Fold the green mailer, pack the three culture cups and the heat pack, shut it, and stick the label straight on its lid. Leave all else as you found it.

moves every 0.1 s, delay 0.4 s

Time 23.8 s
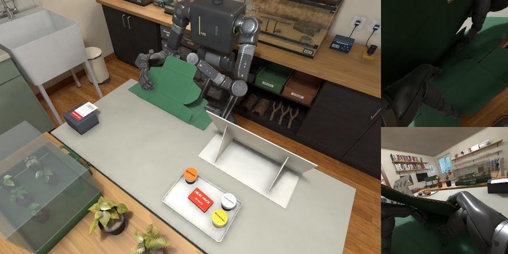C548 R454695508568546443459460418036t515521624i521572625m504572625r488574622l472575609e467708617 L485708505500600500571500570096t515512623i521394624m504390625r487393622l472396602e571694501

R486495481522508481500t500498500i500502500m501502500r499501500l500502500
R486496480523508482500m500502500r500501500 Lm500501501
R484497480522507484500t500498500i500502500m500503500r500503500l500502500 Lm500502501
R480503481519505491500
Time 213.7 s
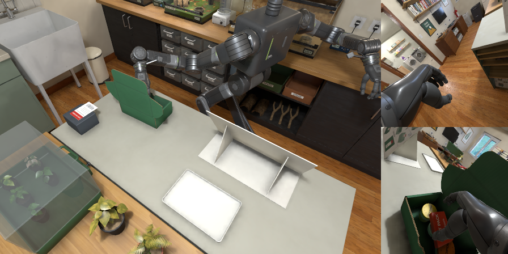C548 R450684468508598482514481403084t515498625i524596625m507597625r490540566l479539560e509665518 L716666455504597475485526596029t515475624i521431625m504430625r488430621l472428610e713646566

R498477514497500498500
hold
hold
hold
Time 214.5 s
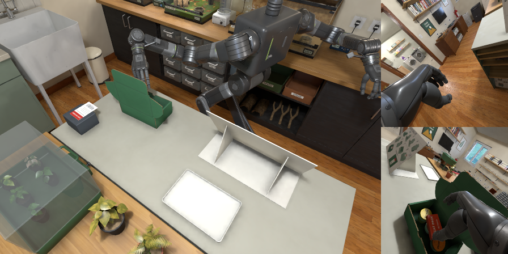C548 R450667478512596475513474404084t515498625i524596625m507597625r490540566l479539560e506657522 L716666456504597475485526596029t515475624i521431625m504430625r488430621l472428610e713646566

R505500491 B497499495
R506500488500498500500 B495499493
R508500487 B495498492
R509499485500498500500 B494498490
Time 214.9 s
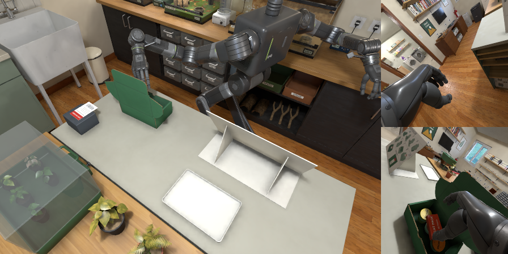C548 R450667478512596475513474404084t515498625i524596625m507597625r490540566l479539560e506658522 L715666455504597475486526596029t515475624i521431625m504430625r488430621l472428610e713646565

R510499483500497500500 B493497489
R511499480500497500500 B492497487
R512500479500497500500 B492497486
R513500477500497500500 B491497484
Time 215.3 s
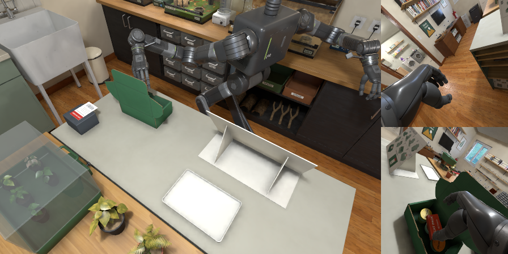C548 R450667477512596475513474404084t515498625i524596625m507597625r490540566l479539560e505659523 L713666454504597475487526596029t515475624i521431625m504430625r488430621l472428610e712646564

R515499475500496500500 B490496483
R516499473500496500500 B489496482
R517500472500496499500 B488496481
R517500471500496500500e500511489 B488496480
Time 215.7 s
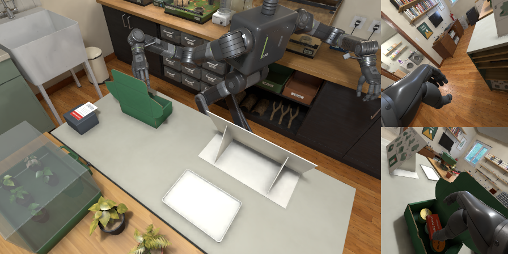C548 R450668477512596476513474404084t515498625i524596625m507597625r490540566l479539560e503662528 L707666451503597474491526596029t515475624i521431625m504430625r488430621l472428610e711646561

R519499470500496500500 B487495478
R519499467500495500500 B487495478
R520499466500495500500 B486495477
R520500466500495500500 B486495477
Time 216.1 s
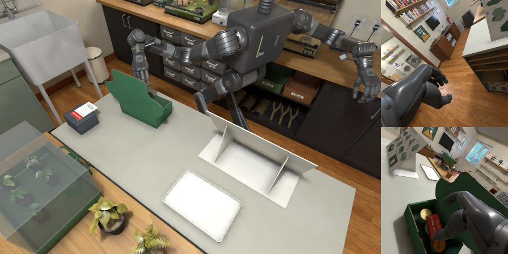C548 R450667477513596476513474404084t515498625i524596625m507597625r490540566l479539560e500665532 L700666448501597474496526597029t515475624i521431625m504430625r488430621l472428610e709646557

R521500466500495500500 B485495476
R522500464500494499500 B485495475
R522499463499494499500 B485495475
R523499463499495500500e495510484 B485494475
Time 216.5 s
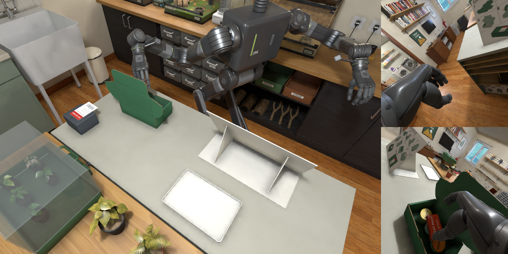C548 R450667477512596476513475404084t515498625i524596625m507597625r490540566l479539560e495669538 L691666444500597474503526597029t515475624i521431625m504430625r488430621l472428610e707646553

R523499462500495500500e495510483 B484494474
R523499463500495500500e494509483 B484494474
R522499463500494500500 B484495474
R523500464500494500500 B484495474
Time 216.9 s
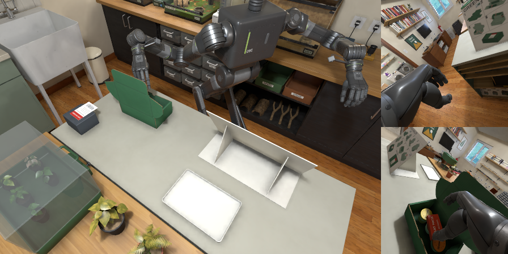C548 R450668477513596476513474404084t515498625i524596625m507597625r490540566l479539560e490672543 L681666441498597474510526596029t515475624i521431625m504430625r488430621l472428610e704646548

R524499462500494500500 B484495474
R523499463499495500500 B485494474
R522499463499495500500 B485494475
R521500464500495500500 B485495475
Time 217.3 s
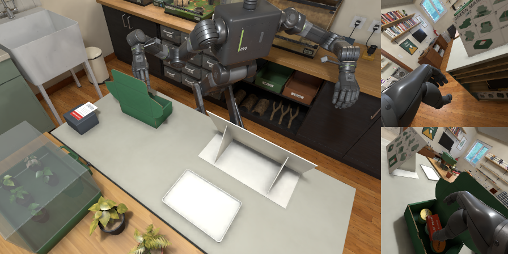C548 R450668477512596476513475404084t515498625i524596625m507597625r490540566l479539560e485675547 L670666439496597475516526595029t515475624i521431625m504430625r488430621l472428610e702646545

R521500465500495500500 B485495476
R521499467500495500500 B486495476
R521499467500495500500e490505480 B486495477
R519499468500495500500e489504480 B487495478
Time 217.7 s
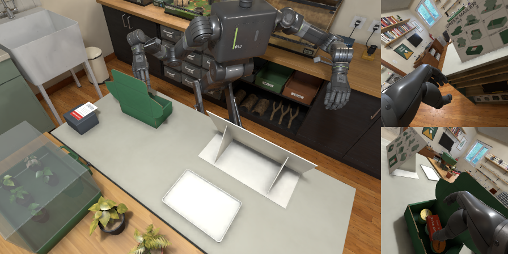C548 R450667477512596476513474404084t515498625i524596625m507597625r490540566l479539560e477677554 L658666437494597475524526594029t515475624i521431625m504430625r488430621l472428610e698646539

R518499469499495500500 B487495479
R517499471499496500500 B488496480
R517500473500496500500 B488496481
R517499474500496500500 B489496482
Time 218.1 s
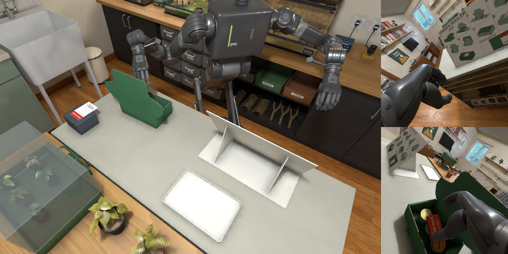C548 R450668477512596476513475404084t515498625i524596625m507597625r490540566l479539560e470678558 L648666436493597475530526592029t515475624i521431625m504430625r488430621l472428610e694646535

R515499475500496500500 B490496483
R513500477500497500500 B491497485
R512500478500497500500 B492497486
R512499481 B492497487
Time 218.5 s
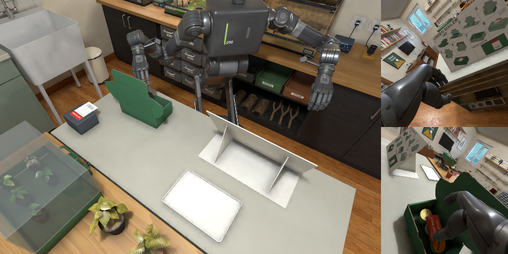C548 R450668477512596476513474404084t515498625i524596625m507597625r490540566l479539560e465678561 L640666436491597476535526590029t515475624i521431625m504430625r488430621l472428610e692646533

R510499483500498500500 B493497488
R509499485499498500500 B494498490
R507500488499498500500 B495498492
R507500489500498500500 B496499493
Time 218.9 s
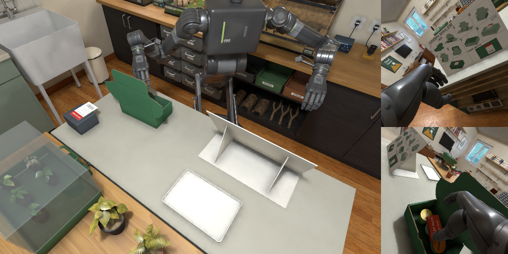C548 R450668476513596476514475404084t515498625i524596625m507597625r490540566l479539560e459678564 L632666436490597476539526588029t515475624i521431625m504430625r488430621l472428610e689646530

R505499492 B497499495
R503499494 B498499496
R502499496
R500500499
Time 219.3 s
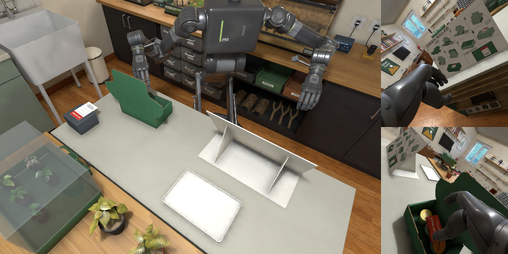C548 R450667476512596476513474404084t515498625i524596625m507597625r490540566l479539560e457678566 L628666436490597476541526587029t515475624i521431625m504430625r488430621l472428610e688646529

R499500501 B499500499
R501500500 B499499497
R503500497500499500500 B499498495
R506499493 B498496494
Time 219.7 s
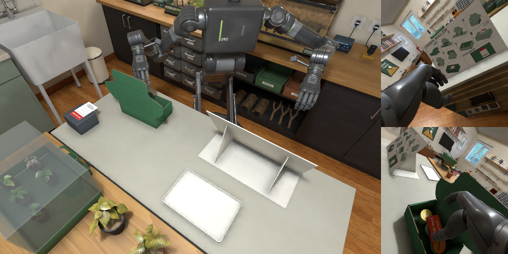C548 R450667476513596476513474404084t515498625i524596625m507597625r490540566l479539560e455678566 L626666436489597477543526587029t515475624i521431625m504430625r488430621l472428610e687646529

R507500490500498500500 B498496493
R510500490 B497495492
R512500489500498500500 B497494490
R515499487500498500500 B496493488
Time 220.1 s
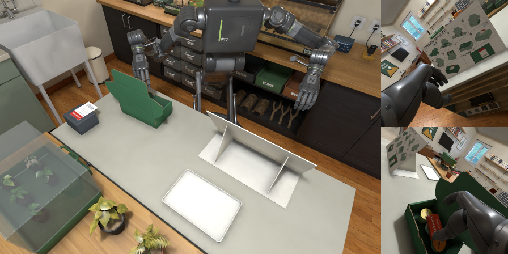C548 R450667478512596476513474404084t515498625i524596625m507597625r490540566l479539560e454678567 L625666436489597477543526586029t515475624i521431625m504430625r488430621l472428610e686646528

R514499486500497500500 B496493487
R516500484500497500500 B496492485
R518500483500496500500 B496491484
R520499481500496500500 B495491483
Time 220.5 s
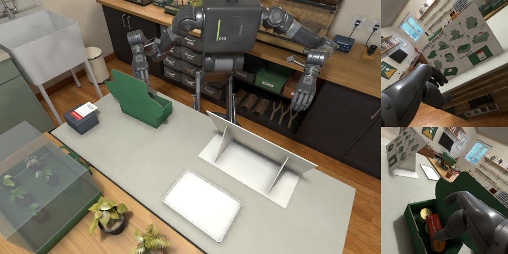C548 R450667477512596476513474404084t515498625i524596625m507597625r490540566l479539560e451677569 L620666435488597477546526585029t515475624i521431625m504430625r488430621l472428610e683646525

R521499480500496500500 B494490482
R522499480500496500500 B494489481
R523500479500496500500 B494489480
R524500477499496499500 B494489479
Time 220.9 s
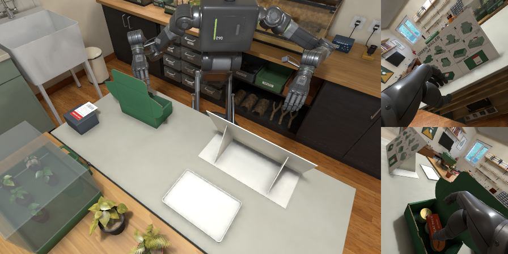C548 R450667477512596476513475404084t515498625i524596625m507597625r490540566l479539560e445677570 L611666434487597478549526583029t515475624i521431625m504430625r488430621l472428610e678646521

R525500476499496499500e493500476 B494488478
R527499476500495500500e492499474 B493487477
R528499475500495500500 B493487476
R527499475500495500500 B493487476
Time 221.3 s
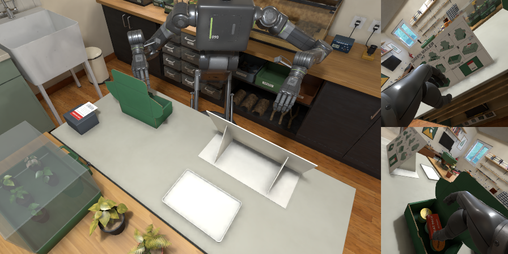C548 R450667477512596476513475404084t515498625i524596625m507597625r490540566l479539560e437676572 L600666434486597478554526580029t515475624i521431625m504430625r488430621l472428610e672646517

R528500475499495500500 B493486476
R530499473500494500500 B492486475
R530499474500494499500 B492486474
R530499473500495499500 B492486474
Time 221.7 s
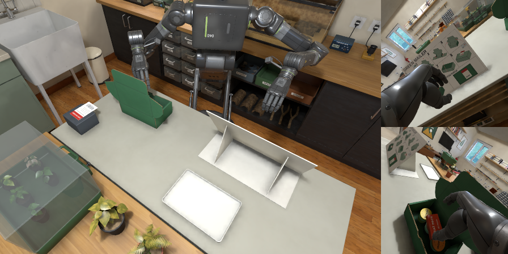C548 R450667477512596476512475404084t515498625i524596625m507597625r490540566l479539560e429675572 L587666433485597479559526577029t515475624i521431625m504430625r488430621l472428610e664646511

R530500473499495500500 B492485474
R530500473499495500500 B492486474
R530499474499494500500 B492486474
R530499474500494500500 B492486474
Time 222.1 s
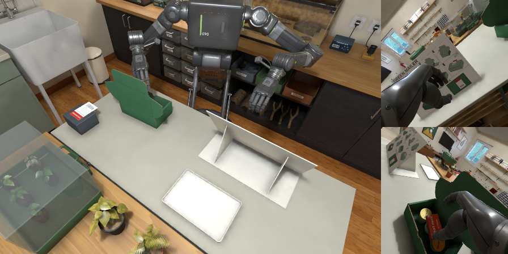C548 R449667477513596477513475404084t515498625i524596625m507597625r490540566l479539560e423674571 L572666434483597481564526572029t515475624i521431625m504430625r488430621l472428610e654646507

R529499474500495500500 B493486475
R529499474500495499500 B493486475
R529499474499495499500 B492486475
R528499476499495500500 B492486476
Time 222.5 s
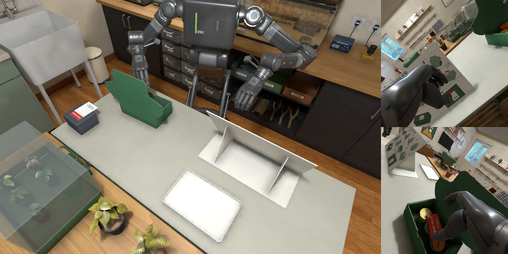C548 R449668477512596476512474404084t515498625i524596625m507597625r490540566l479539560e420675571 L559666436482597482569526568029t515475624i521431625m504430625r488430621l472428610e647646503

R528499477499495500500 B493487476
R526499478500495500500 B493487477
R526500477500495500500 B493488478
R525499477500495500500 B494488479
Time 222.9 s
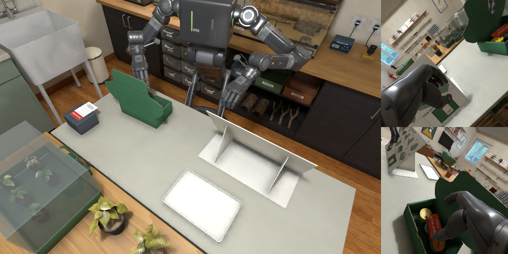C548 R449668477513596476512475404084t515498625i524596625m507597625r490540566l479539560e419676570 L543666439481597483574525562029t515475624i521431625m504430625r488430621l472428610e635646499

R524498479499496500500 B494489479
R522499481500496500500 B494489480
R521499482500496500500 B494490482
R520499484500496500500 B495490483
